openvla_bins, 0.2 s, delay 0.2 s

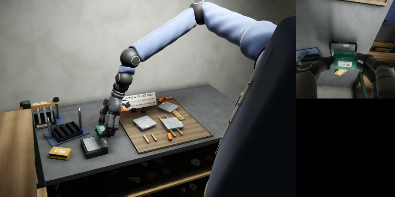R -209 144 1186, -39 88 27, 44 44 -78, 60, tips 0 -43 176, 15 40 178, -15 40 178. Camera 1654, 5 -88 -46

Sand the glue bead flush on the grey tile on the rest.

129 140 136 127 128 128 76 128 128 128 128 128 128 128 128 128
